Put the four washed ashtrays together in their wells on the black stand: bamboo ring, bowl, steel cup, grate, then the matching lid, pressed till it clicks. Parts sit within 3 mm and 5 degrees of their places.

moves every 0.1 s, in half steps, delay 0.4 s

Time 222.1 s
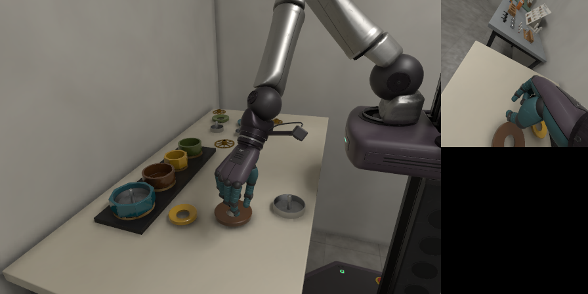C525 R512599379500600500442500419011t515528624i515565625m506543574r490540566l479539559e550481456

R606504455500474500500e468534494
R584504465498482500500e471530491
R554502478e480520493
Re489510497
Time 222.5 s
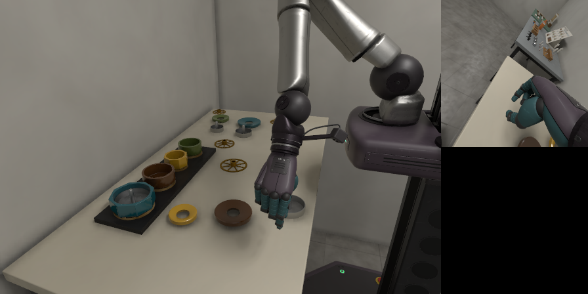C525 R532600370500600501462501407011t515528624i515565625m506543574r490540566l479539559e546486457

R514498497500498500500
hold
hold
hold
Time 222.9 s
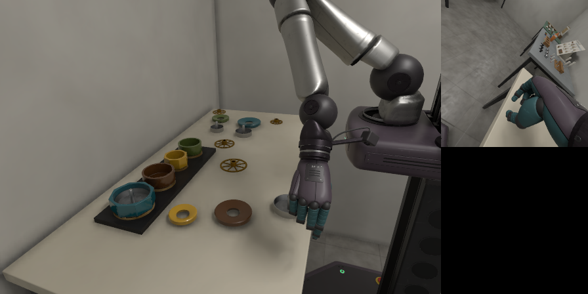C525 R545601364500600500471500404011t515528624i515565625m506543574r490540566l479539559e542490456

B500499500
B504493500
B511481500
B518467501
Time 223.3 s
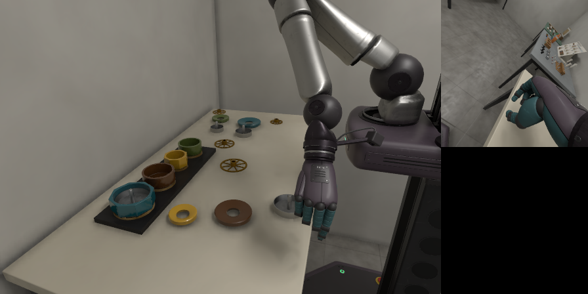C525 R546601364500600500472500404011t515528624i515565625m506543574r490540566l479539559e542489455

R500498508 B524456501
B528449501
B530447501
B529449502
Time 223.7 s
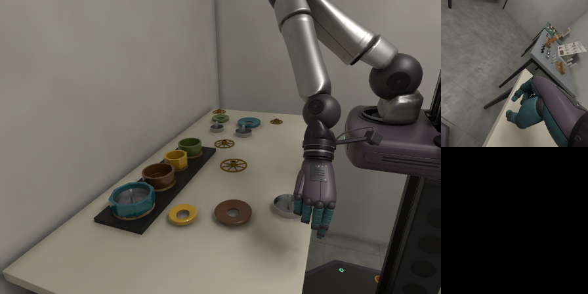C525 R545601369500600501472501404011t515528624i515565625m506543575r490540566l479539559e542489463

B525456501
B519466501
B512478500
hold
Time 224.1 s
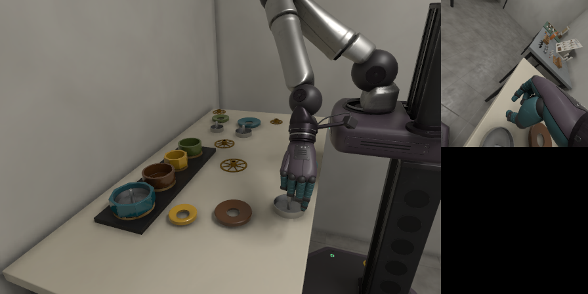C525 R542601396500600500472500404011t515528624i515565625m506543575r490540566l479539559e538489487

hold
hold
hold
hold
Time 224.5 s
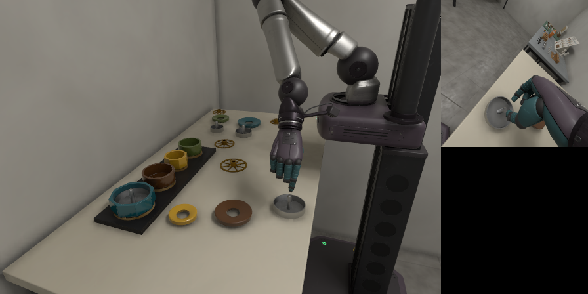C525 R540601408500600500473500404011t515528624i515565625m506543575r490540566l479539559e537489499

hold
hold
hold
R500514502
